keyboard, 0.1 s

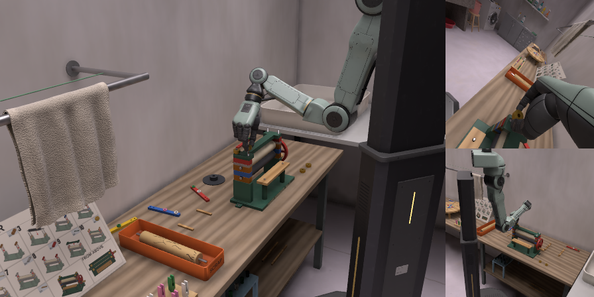R 80 607 1464, 0 100 0, -54 0 -84, 9, tips 20 36 148, 21 75 150, 8 54 76, -13 52 67. Base. Camera 866, -1 39 92, 100 3 0

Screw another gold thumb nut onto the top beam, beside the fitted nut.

> d1 f1 w1 x9
